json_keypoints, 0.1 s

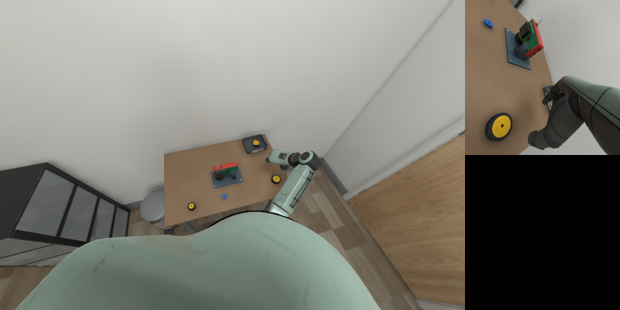R 638 19 96, 35 -1 -94, 11 99 3, 48, tips 20 10 149, 19 101 150, 8 53 90, -13 49 80. Base. Head 26 54. Camera 96 32 854, 53 26 -81, 44 -90 0
{"arm": {"points": [596.1, 20.2, 209.0, 633.9, -14.4, 95.4, 641.7, 52.7, 97.6], "thumb": [19.5, 10.4, 148.9], "index": [19.3, 101.5, 150.2], "middle": [8.0, 52.6, 89.5], "ring": [-13.4, 48.7, 80.0]}, "base": [0.0, 0.0, 0.000], "head": [0.452, 0.943]}

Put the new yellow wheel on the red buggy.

{"arm": {"points": [567.6, -10.4, 200.2, 604.3, -45.6, 86.4, 612.1, 21.7, 88.3], "thumb": [19.5, 10.1, 148.8], "index": [19.3, 101.7, 150.2], "middle": [8.0, 52.7, 88.8], "ring": [-13.4, 48.7, 80.1]}, "head": [0.451, 0.942]}
